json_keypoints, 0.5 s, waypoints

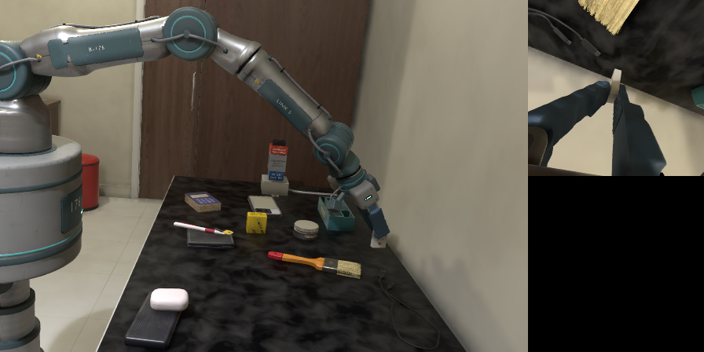R 884 -65 905, 57 11 -81, -17 99 1, 11. Base. Camera 510 -1117 1309, 8 96 -27, 99 -6 10
{"arm": {"points": [815.1, -78.4, 1003.0, 886.3, -80.5, 905.2, 881.1, -50.3, 905.5]}, "base": [0.0, 0.0, 0.000]}

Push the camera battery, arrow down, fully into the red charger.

{"arm": {"points": [748.7, 87.1, 1078.7, 818.7, 87.1, 980.8, 816.3, 107.0, 981.1]}, "base": [-0.1, -0.1, 0.000]}
